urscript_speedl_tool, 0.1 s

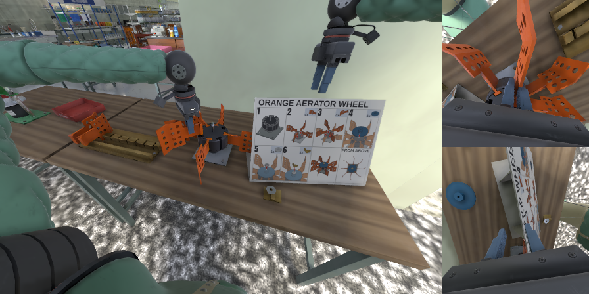R 325 177 496, 0 99 -15, -3 -15 -99, 40. L -116 319 460, 0 100 -1, -48 1 87, 7. Base. Camera 475, 0 66 75, 100 0 0

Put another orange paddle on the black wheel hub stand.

speedl(in_tool([0.000, 0.000, 0.000, 0.00, 0.00, 0.00]), a=5) # right
rq_move(163) # right
speedl(in_tool([0.003, 0.004, 0.011, 0.00, 0.00, 0.00]), a=5) # left
rq_move(255) # left
set_base([0.000, 0.000, 0.00])
